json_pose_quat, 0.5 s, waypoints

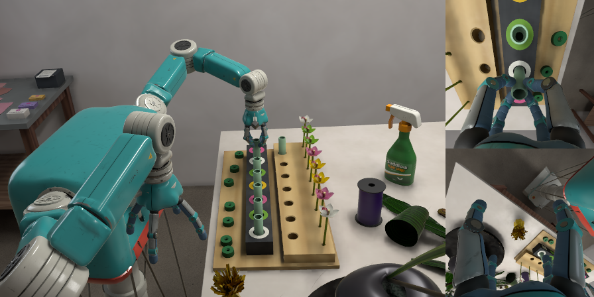R 270 -261 310, 0 0 -100, 0 100 0, 126, tips 0 -73 123, 72 0 123, 0 72 123, -72 0 123. L 337 450 128, 0 -1 -100, -59 -81 1, 19, tips 0 16 122, 18 0 122, 0 -16 122, -15 0 123. Base. Camera 562 -931 869, -21 85 -47, 98 20 -7
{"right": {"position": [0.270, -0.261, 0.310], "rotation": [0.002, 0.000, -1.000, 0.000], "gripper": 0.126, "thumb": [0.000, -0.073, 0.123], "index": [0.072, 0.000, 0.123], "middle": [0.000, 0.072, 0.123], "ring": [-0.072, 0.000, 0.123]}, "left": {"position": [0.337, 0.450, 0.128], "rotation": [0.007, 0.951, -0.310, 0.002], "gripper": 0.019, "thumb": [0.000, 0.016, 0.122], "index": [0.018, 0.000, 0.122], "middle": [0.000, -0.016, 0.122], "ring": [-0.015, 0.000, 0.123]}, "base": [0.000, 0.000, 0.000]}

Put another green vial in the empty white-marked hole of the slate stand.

{"left": {"position": [0.336, 0.449, 0.099], "gripper": 0.005, "thumb": [0.000, 0.006, 0.117], "index": [0.002, 0.000, 0.114], "middle": [0.000, -0.003, 0.115], "ring": [0.000, 0.000, 0.115]}}
